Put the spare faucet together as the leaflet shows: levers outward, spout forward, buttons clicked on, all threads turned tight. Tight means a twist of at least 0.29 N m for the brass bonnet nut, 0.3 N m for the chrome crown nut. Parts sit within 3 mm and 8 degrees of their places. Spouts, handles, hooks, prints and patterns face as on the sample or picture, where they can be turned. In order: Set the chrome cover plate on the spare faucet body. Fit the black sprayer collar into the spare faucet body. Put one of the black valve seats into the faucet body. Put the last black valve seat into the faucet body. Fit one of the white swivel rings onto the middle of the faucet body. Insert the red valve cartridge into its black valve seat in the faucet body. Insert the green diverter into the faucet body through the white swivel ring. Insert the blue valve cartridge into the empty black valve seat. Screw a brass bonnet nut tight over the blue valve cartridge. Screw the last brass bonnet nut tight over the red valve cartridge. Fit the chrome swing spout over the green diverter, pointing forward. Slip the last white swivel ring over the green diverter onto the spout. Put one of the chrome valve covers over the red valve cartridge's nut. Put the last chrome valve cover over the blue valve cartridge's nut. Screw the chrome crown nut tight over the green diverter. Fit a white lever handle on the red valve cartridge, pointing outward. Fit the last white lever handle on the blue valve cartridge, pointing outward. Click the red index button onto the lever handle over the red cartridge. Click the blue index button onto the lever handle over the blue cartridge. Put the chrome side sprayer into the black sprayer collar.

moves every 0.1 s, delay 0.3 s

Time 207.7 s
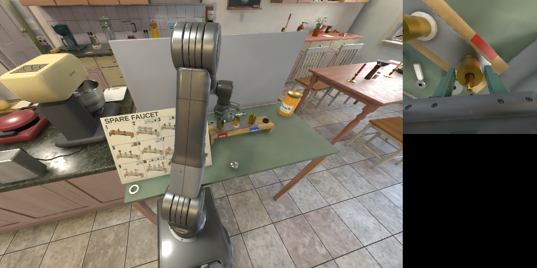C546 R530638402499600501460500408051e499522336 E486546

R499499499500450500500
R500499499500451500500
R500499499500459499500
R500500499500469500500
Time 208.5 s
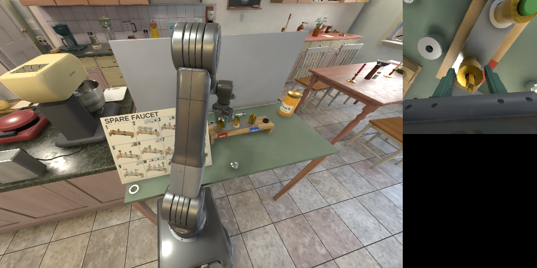C546 R531638402500600500577500437051e499522336 E486546

R500499499500501500460
R500499499500500500460
R499499499500500500460
hold
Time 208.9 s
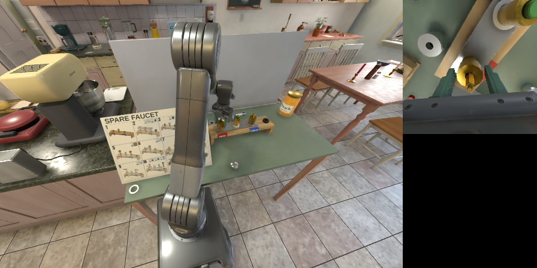C546 R530638402500600500579500439051e499522336 E486546

hold
R500500499501500500490
R500500499501501500490
R499500499500517500490
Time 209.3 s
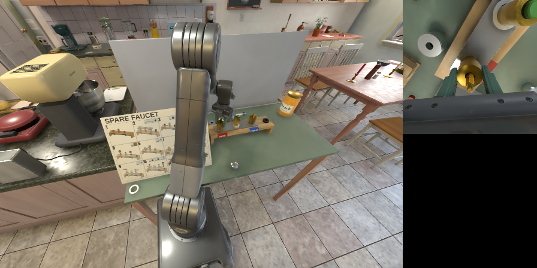C546 R530638402500600499579500439041e499522336 E486546

R499500499500538500500
R499500499500550500500
R499500499500552500500
R500500499501552500500
R500500499501553500500
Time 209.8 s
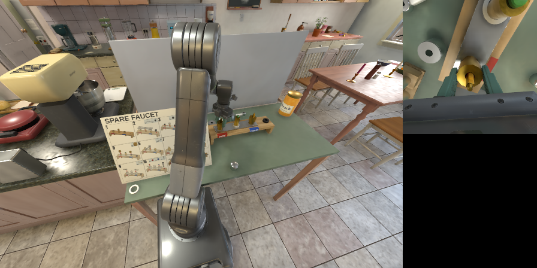C546 R530638402500600500560500420041e499522336 E486546

R500500499501553500500
R500500499501552500500
R500500499501552500500
R500500499501553500500
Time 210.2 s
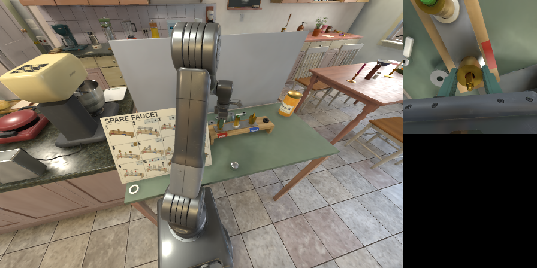C546 R530638402500600500487500401041e499522336 E486546

R499500499501553500500
R499500498501552500500
R499500498501552500500
R499500498501552500500
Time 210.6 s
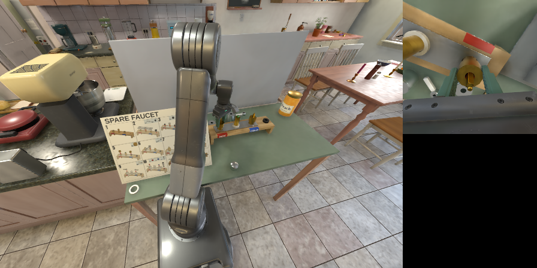C546 R531638402500600500421500439041e499522336 E486546

R499500498501550500500
R499500498501546500500
R499500498501534500500
R499500498501521500500
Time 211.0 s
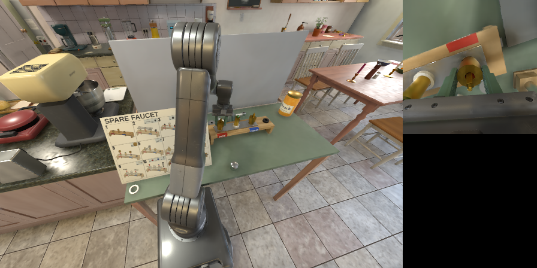C546 R530638402500600500401500511041e499522336 E486546

R499500498501511500500
hold
hold
R499500498501499500510
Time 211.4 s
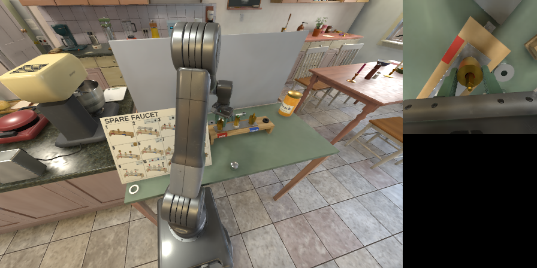C546 R531638402500600500417500556041e499522336 E486546

hold
hold
R499499499
R499498499501498499500
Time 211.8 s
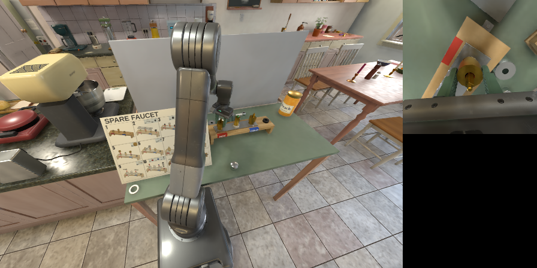C546 R531638402500600500421500562041e499522336 E486546

R499499499500484499500
R499499499500466500500
R500499500500456500500
R500499499500453500500
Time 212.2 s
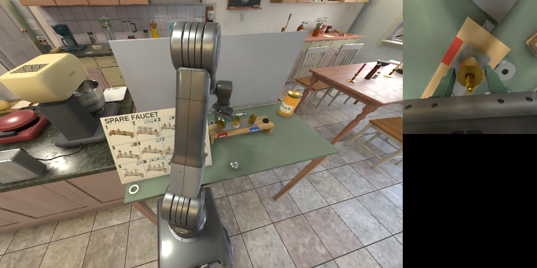C546 R530638402501600501419500558051e499522335 E486546

R499499498500453500500
R499499499500453499500
R499499499500453499500
R499500499500454500500
